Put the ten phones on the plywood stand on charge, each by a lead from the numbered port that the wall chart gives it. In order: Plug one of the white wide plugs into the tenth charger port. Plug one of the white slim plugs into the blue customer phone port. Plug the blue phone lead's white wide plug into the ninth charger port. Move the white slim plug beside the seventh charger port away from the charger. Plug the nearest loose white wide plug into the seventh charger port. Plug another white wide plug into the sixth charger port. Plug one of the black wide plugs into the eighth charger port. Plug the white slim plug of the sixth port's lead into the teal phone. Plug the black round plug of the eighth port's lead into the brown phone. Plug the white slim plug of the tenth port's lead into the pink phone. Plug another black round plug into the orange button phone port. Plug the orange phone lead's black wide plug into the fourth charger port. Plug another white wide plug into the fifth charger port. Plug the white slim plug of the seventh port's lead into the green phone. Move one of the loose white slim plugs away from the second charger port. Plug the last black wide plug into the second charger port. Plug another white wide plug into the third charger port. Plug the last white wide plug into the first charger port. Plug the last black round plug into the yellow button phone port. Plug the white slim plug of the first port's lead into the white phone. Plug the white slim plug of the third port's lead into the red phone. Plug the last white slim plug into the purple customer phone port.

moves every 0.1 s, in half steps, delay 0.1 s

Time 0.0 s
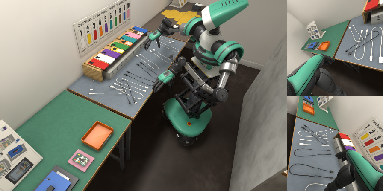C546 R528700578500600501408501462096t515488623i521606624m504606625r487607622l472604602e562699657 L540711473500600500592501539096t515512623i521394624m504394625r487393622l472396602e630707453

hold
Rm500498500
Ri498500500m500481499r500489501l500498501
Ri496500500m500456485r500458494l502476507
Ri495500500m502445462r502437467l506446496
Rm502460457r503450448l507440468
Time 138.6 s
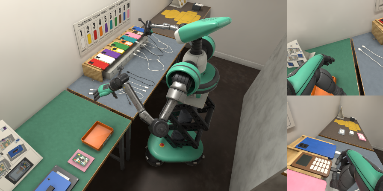C546 R514727680467592522554499584012t515527606i517566607m507544568r490540561l478540555e592675611 L453706438500598517600500497096t515512623i521394624m504394625r487393622l472396602e531711389

R573478537r500500502l501499504
R595480551500498502500r500500502
R605482556500498502500r500500502
R607486558r500500502
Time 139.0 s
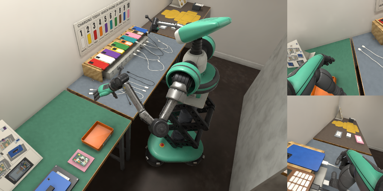C546 R531722688465591522553500585012t517528607i518566608m507544574r490540564l479539559e606673613 L453706438500598517600500497096t515512623i521394624m504394625r487393622l472396602e531711389

R600492553500498502500
R574512541
R546536528
R521554517m500500501
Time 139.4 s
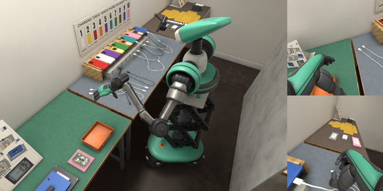C546 R549723698464591522552500585011t517528607i518566608m507544574r490540565l479539559e620673613 L453705438500598517600501497096t515512623i521394624m504394625r487393622l472396602e531711389

R509564512e492508500
R504568509e487508499
R504566509
R504568507
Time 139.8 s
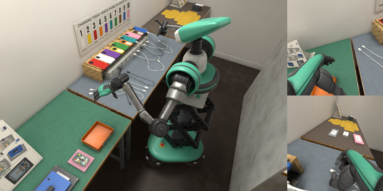C546 R552737701464591522552500585011t517528607i518566608m507544574r490540565l479539559e619675613 L453706438500598517600500497096t515512623i521394624m504394625r487393622l472396602e531711389

R504562507
R503548505
R503532503
R502516501
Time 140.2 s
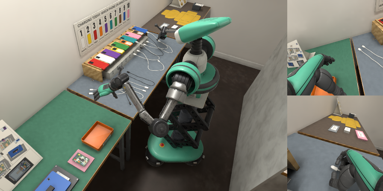C546 R552749703464591522552500585011t517528607i518566608m507544574r490540565l479539559e615679613 L453706439500598517600501497096t515512623i521394624m504394625r487393622l472396602e531711389

hold
hold
hold
R503502503t501502499i500498499m500500499
R506508507t501504498i501496498m500500497r500501498l500501498
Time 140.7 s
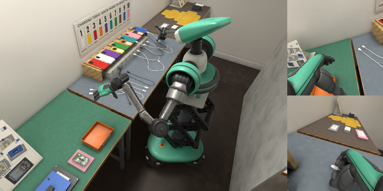C546 R553750703464591522552500585011t517528607i518566608m507544574r490540565l479539559e614680613 L453705438500598517600501497096t515512623i521394624m504394625r487393622l472396602e531711389

R510514508t500501499i500499499m499500500r500500501l500501500
R513518511500500502500t500500501i500500501m500500501l500500501
R511520510
R508522508t500499501
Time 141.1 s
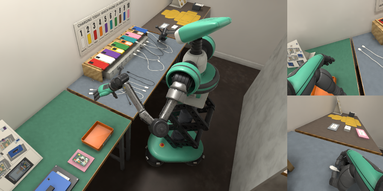C546 R555754705464591522553500585009t517530606i518564608m506543574r490540566l479539560e613681613 L453706438500598517600501497096t515512623i521394624m504394625r487393622l472396602e531711389

R505520503
R502518501
R500512500
R500508500
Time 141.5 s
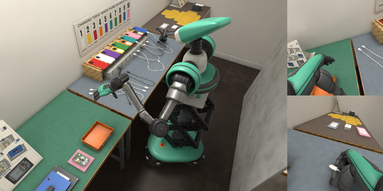C546 R556757706464590522552500585009t517529607i518564608m507543574r490540566l479539560e612684613 L453706438500598517600501497096t515512623i521394624m504394625r487393622l472396602e531711389

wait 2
Ri500501500
hold
Rt500503500i500497500
R500500500t500505500i500495500
R502496500
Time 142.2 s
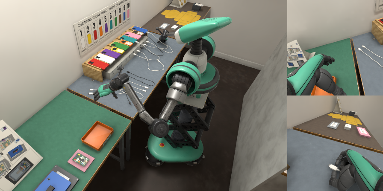C546 R556758706464590522552500585008t518530606i518563608m507544574r490540566l479539560e611684612 L453706438500598517600500497096t515512623i521394624m504394625r487393622l472396602e531711389

Ri501495500
R500498500i501495500
R500500500t500500499i500497499r500500499l500500499
R500504500t501507495i501492494m500500497r500500497l500500497
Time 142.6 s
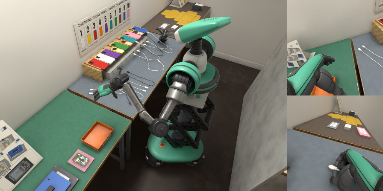C546 R556758706464590522552500585002t518533607i519558608m507544574r490540566l479539560e612684613 L453705438500598517600501497096t515512623i521394624m504394625r487393622l472396602e531711389

R500508500t502514492i503487491
R500508500t502516492i503486491m500500497r500500497l501500497
R500500500t501517491i503484491m500500497r500500497l501501497
R500494500m500500497r500500497
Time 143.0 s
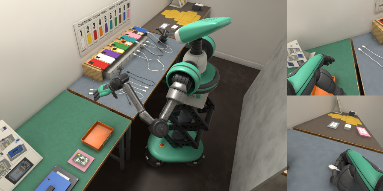C546 R556758706464590523552500585002t518534606i518558607m507544571r490540563l479539556e611684612 L453706438500598517600501497096t515512623i521394624m504394625r487393622l472396602e531711389

Ri503484490m500500497r500500497l500500498
R500496500m500500497r500500497l500500498
hold
Rt503517490m500500497r500501498l500501498
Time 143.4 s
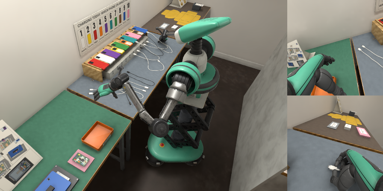C546 R556757706464590522552500585001t517534606i519558608m507544567r491540559l479540554e612684613 L453706439500598517600500497096t515512623i521394624m504394625r487393622l472396602e531711389

R500498500
R500496500
R502490500m500501498r499501499l500501499
R505478497
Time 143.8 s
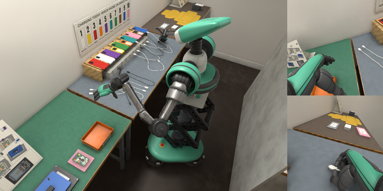C546 R556757706464590522552500585001t518534606i519558608m507544564r491541558l479541552e612683613 L453705439500598517600501497096t515512623i521394624m504394625r487393622l472396602e531711389

R512464491
R524452480r500501499
R534444469
R535440452
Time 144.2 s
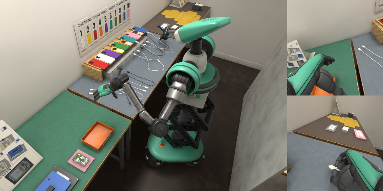C546 R559749703464590523553500585002t518534606i519558608m507545563r490542556l478542551e619680613 L453706439500598517600500497096t515512623i521394624m504394625r487393622l472396602e531711389

R533444432
R526452413500500500500
R515458402
R493464397
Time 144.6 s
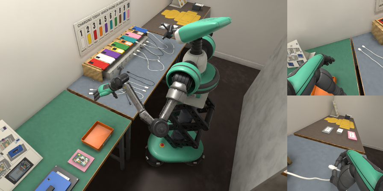C546 R566737687464590524553499585002t518534606i519558608m507545563r490542556l478542551e637673609 L453705438500598517600500497096t515512623i521394624m504394625r487393622l472396602e531711389

R471470398498500500500
R448472406
R429474415
R412478429500498500500
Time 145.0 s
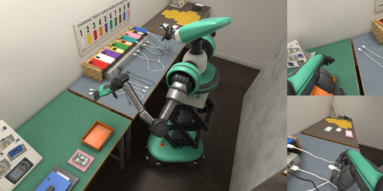C546 R558730666463590524553499585002t518534606i519558608m507545563r490542556l478542551e643671607 L453705438500598517600501497096t515512623i521394624m504394625r487393622l472396602e531711389

R400482445
R392486463e405508526
R389490476
R394490487500500502500
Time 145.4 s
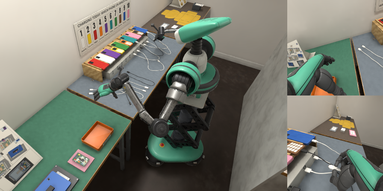C546 R536726656463590524552499585002t518534606i519558608m507545563r490542556l478542551e627674612 L453706438500599517600501497096t515512623i521394624m504394625r487393622l472396602e531711389

R408498494
R426502508
R442508516
R453510520
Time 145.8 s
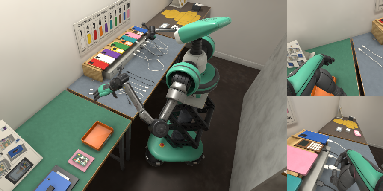C546 R518726656463590523553499585002t518534606i519558608m507545563r490542556l478542551e608675613 L453706438500599517600501497096t515512623i521394624m504394625r487393622l472396602e531711389

R460508520
R471506515e466498494
R482504511
R493500506
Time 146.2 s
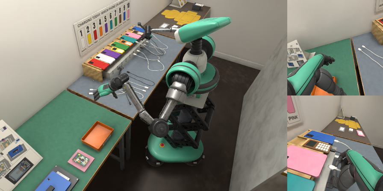C546 R510728660463590523552499585002t518534606i519558608m507545563r490542556l478542551e598676612 L453705438500599517600501497096t515512623i521394624m504394625r487393622l472396602e531711389

hold
hold
R496498501502494500500
R492498502504488499500
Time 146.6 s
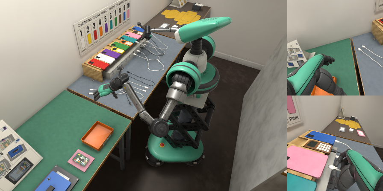C546 R509728660463590523552499585002t518534606i519558608m507545563r490542556l478542551e597676612 L453706438500598517600500497096t515512623i521394624m504394625r487393622l472396602e531711389

R492498502t502516491i503484488r500501499
R493498504
R491498504
R492500502
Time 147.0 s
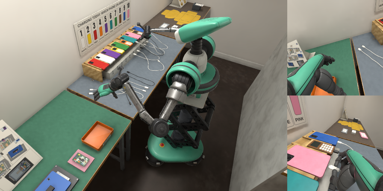C546 R507728661462590523548498588002t518534606i520558608m507545563r490543556l478542551e597676612 L453705438500598517600501497096t515512623i521394624m504394625r487393622l472396602e531711389

R496502501
R495502503
hold
R490498502500504500500
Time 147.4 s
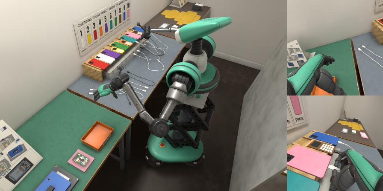C546 R507729661462590523548498588002t517534606i520558608m507545563r490543556l478542551e596677612 L453705438500598517600501497096t515512623i521394624m504394625r487393622l472396602e531711389

R488498501500506500500
R486498501500506500500
hold
hold
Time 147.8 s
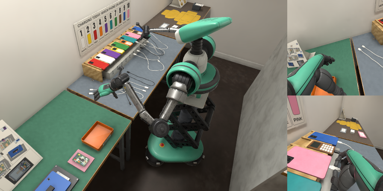C546 R506728661463590524551498586002t515535606i520558608m507545563r490543556l478542551e594677611 L453705438500598517600501497096t515512623i521394624m504394625r487393622l472396602e531711389

hold
Rt506516491
hold
R494498501500498500500
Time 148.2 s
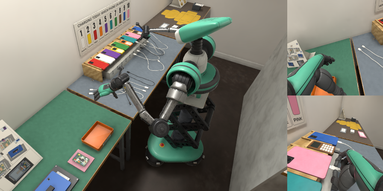C546 R506729661463590525552498586002t516534606i520558608m507545563r490543556l478542551e593677611 L453705438500598517600501497096t515512623i521394624m504394625r487393622l472396602e531711389

R498498500
R502498500500496500500
R507500496500494500500
R509500496
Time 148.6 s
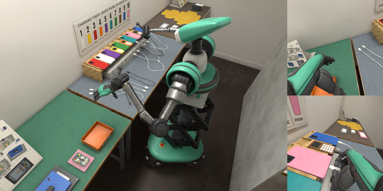C546 R506728661463590524550498587002t517534606i520558608m507545563r490543556l478542551e594677611 L453705438500598517600501497096t515512623i521394624m504394625r487393622l472396602e531711389

R508500498500496500500
hold
R502500500
hold
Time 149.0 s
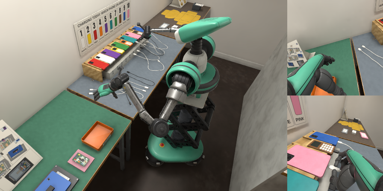C546 R507728661462590523547498588002t519534606i520557608m507545563r490543556l478542551e597677612 L453705438500598517600501497096t515512623i521394624m504394625r487393622l472396602e531711389

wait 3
R498496500495498497500
R495494503491496496500
R493494504
R495498503
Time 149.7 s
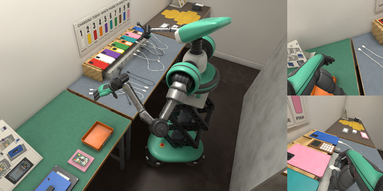C546 R507728661463591519546500589002t519534606i520557608m507545563r490543556l478542551e596676612 L453706438500598517600501497096t515512623i521394624m504394625r487393622l472396602e531711389

R497500503
hold
R499502502
R499504502
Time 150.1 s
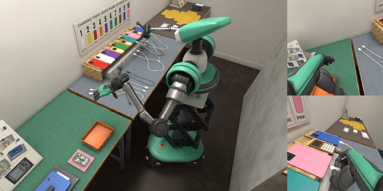C546 R507728661463591519546500589002t519534606i520557607m507545563r490543556l478542551e596676612 L453705438500598517600501497096t515512623i521394624m504394625r487393622l472396602e531711389

R499504502
hold
R496500501
R496498501
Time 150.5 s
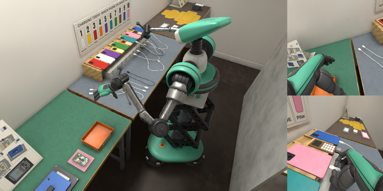C546 R506729662463591519546500589002t519534606i520557607m507545563r490543556l478542551e595676611 L453705438500598517600501497096t515512623i521394624m504394625r487393622l472396602e531711389

R494498501500502500500
R492498502t504517490i502485490
R490498502500504500500
R489500505500506500500
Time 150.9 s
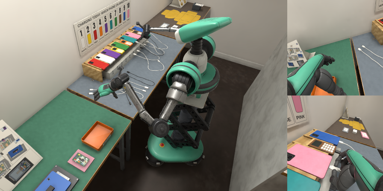C546 R506728662463591519547500588002t519534606i519557607m507545563r490543556l478542551e595677611 L453705438500598517600501497096t515512623i521394624m504394625r487393622l472396602e531711389

hold
R491500504
hold
hold
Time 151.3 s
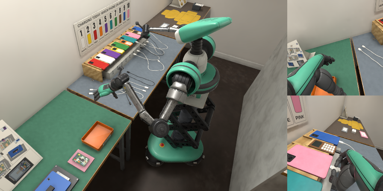C546 R505728662464591520549500587002t521534606i519557607m507545563r490543556l478542551e593677611 L453705438500598517600501497096t515512623i521394624m504394625r487393622l472396602e531711389

hold
hold
R493500504
hold
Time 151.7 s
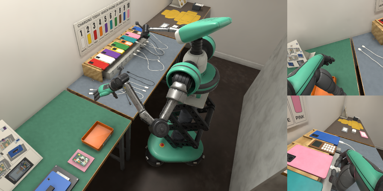C546 R505728662464591520549500587002t521534606i519557607m507545563r490543556l478542551e593677611 L453705438500598517600501497096t515512623i521394624m504394625r487393622l472396602e531711389

hold
hold
R497498503500498500500
R500498502
R504500499500496500500t501518490i503485492
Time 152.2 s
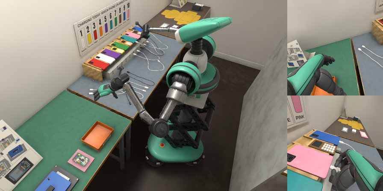C546 R505728662464591520549500587002t521534606i519557607m507545563r490543556l478542551e593677611 L453705438500598517600501497096t515512623i521394624m504394625r487393622l472396602e531711389

R507500496
R509500494500496500500
R509500496
hold
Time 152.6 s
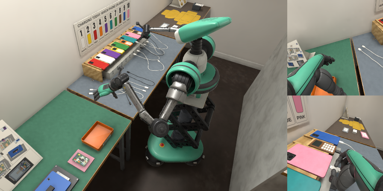C546 R506728661463591519546500589002t521534607i519557608m507545563r490543556l478542551e595677611 L453706438500598517600500497096t515512623i521394624m504394625r487393622l472396602e531711389

hold
R501500498
hold
hold
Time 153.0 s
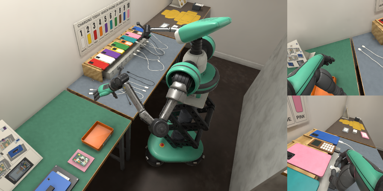C546 R507728661463591519546500589002t521534607i519557608m507545563r490543556l478542551e596677612 L453706438500598517600500497096t515512623i521394624m504394625r487393622l472396602e531711389

R499498504493490496500
R498496509487484491500
R498496507490488492500t500517489i503485490
R495498503
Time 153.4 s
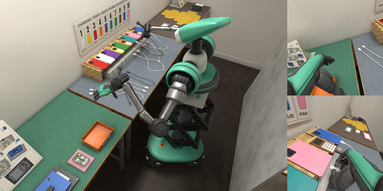C546 R507728661466593511540504592002t521534607i519557608m507545563r490543556l478542551e596676612 L453705438500598517600501497096t515512623i521394624m504394625r487393622l472396602e531711389

R493498504
R493498504
R496498501
R498496500
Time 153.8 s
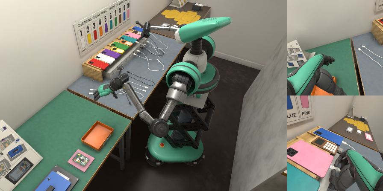C546 R506728662467594510539504592002t520534607i519557608m507545563r490543556l478542551e595676611 L453706438500598517600501497096t515512623i521394624m504394625r487393622l472396602e531711389

R498496499
R498494499e498492500
Re498492500
R496496499
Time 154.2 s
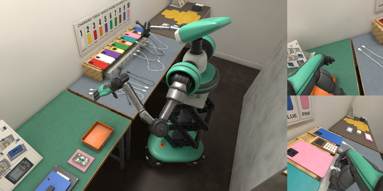C546 R506727662467594510539504592002t520534607i519557608m507545563r490543556l478542551e594675611 L453706439500598517600501497096t515512623i521394624m504394625r487393622l472396602e531711389

R496500501
R496502501500502500500
R496502501500504500500
R494502501500508500500
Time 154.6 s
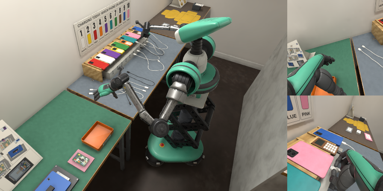C546 R506727662467594510540504592002t520534607i519557608m507545563r490543556l478542551e594675611 L453705438500598517600501497096t515512623i521394624m504394625r487393622l472396602e531711389

R490502502500510500500
R488502503500512500500
hold
hold
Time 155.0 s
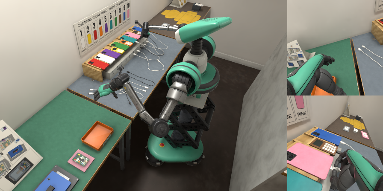C546 R505727662468594513546504588002t518534607i519557608m507545563r490543556l478542551e591675610 L453705438500598517600501497096t515512623i521394624m504394625r487393622l472396602e531711389

hold
R490500502496502493500
R488498503495502487500
R488500501500502500500
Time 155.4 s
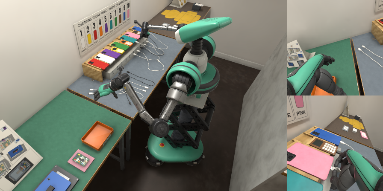C546 R505727662471595511548504588002t517534607i519557608m507545563r490543556l478542551e589675610 L453705438500598517600501497096t515512623i521394624m504394625r487393622l472396602e531711389

R490504500508502517500
R490502502500502502500
R491498504491500480500
R490500502496500493500
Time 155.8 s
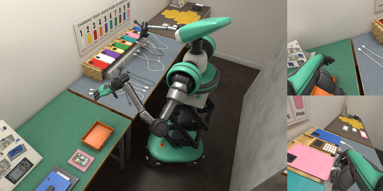C546 R504727663471595512549504587002t517534607i519557608m507545563r490543556l478542551e588676609 L453705438500598517600501497096t515512623i521394624m504394625r487393622l472396602e531711389

R492502500507500513500
R494502501504500507500
R492500502496498493500
R492500502495498489500
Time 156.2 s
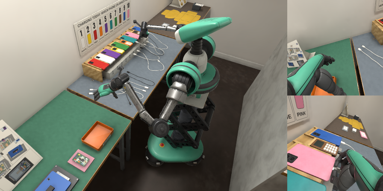C546 R503727663470594513549504587002t517534607i519557608m507545563r490543556l478542551e587676609 L453705438500598517600501497096t515512623i521394624m504394625r487393622l472396602e531711389

R492500502497500495500
R494502501
hold
Rt503514493i502488493
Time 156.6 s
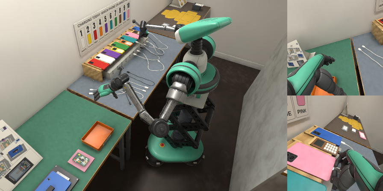C546 R503727663474596510549504587002t517534607i519557608m507545563r490543556l478542551e584676608 L453705438500598517600501497096t515512623i521394624m504394625r487393622l472396602e531711389

Rt501505498i500496498
R496500501t500499500i499500500
R498500500t500498500i499502500
R500500500t500497500i500502500
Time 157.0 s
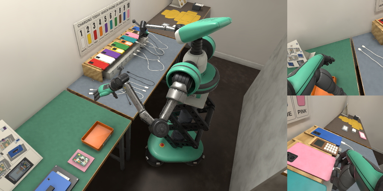C546 R503727663474596510549504587002t517534607i519558608m507545563r490543556l478542551e584676608 L453705438500598517600501497096t515512623i521394624m504394625r487393622l472396602e531711389

R504500499500500502500t500497500i500503500
R506502499503498503500t500494500i499507500m500500502r500499501l500499501e514494507
R507508496505498505500t500497500m500499506r500499502l500500503
R509510496508496508500t501499500r500498506l500499503
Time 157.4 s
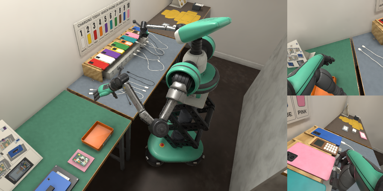C546 R503727663472595512548503588010t517529607i518563608m507545564r490542556l478541552e586675609 L453706438500598517600500497096t515512623i521394624m504394625r487393622l472396602e531711389

R509512496508496508500i500501500m500500506r500499504l501498506
R509510494508496508500i500499500m500500506r500498504
R507506494506498507500r500500505l500500503
R505504497503498503500l500500502
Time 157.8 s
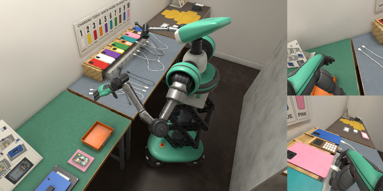C546 R505730662466593517546500589010t517529607i518565608m507544572r490540562l479539558e592676611 L453705438500598517600500497096t515512623i521394624m504394625r487393622l472396602e531711389

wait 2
Rr500500501
hold
Rt500503500i500497500
Rt500505500i500495500
